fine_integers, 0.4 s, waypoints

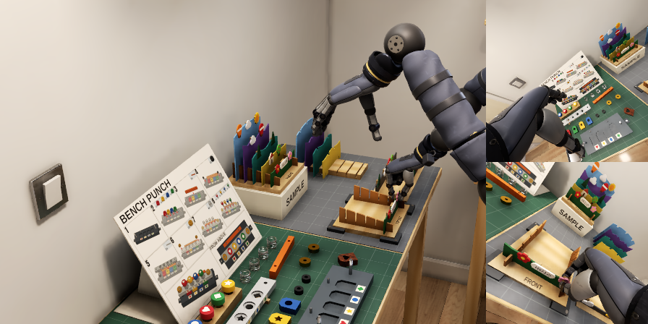R 394 19 63, 5 1 -100, 100 0 5, 0, tips 15 35 124, 16 54 126, 7 46 62, -10 43 56, -22 42 51. L 404 459 432, 0 0 -100, -100 0 0, 96, tips 15 12 123, 21 -106 124, 4 -106 125, -13 -107 122, -28 -104 102. Base. Camera 50 1599 929, 42 -80 -43, -89 -45 -4
39419,1923,6306,21954,22069,652,0,1491,3495,12397,1613,5422,12608,672,4553,6247,-1001,4254,5571,-2192,4192,5057,40351,45903,43162,22210,-22213,5,9600,1502,1199,12308,2111,-10567,12423,396,-10620,12530,-1256,-10690,12154,-2815,-10438,10222,0,0,0

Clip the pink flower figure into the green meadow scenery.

39269,1924,5364,21952,22066,646,0,1692,5095,11897,1917,3721,11908,673,4470,6321,-1001,4354,5571,-2116,4094,5124,40392,45898,43152,22211,-22214,2,9600,1502,1196,12309,2111,-10564,12424,396,-10618,12530,-1257,-10691,12154,-2815,-10437,10222,-22,0,7
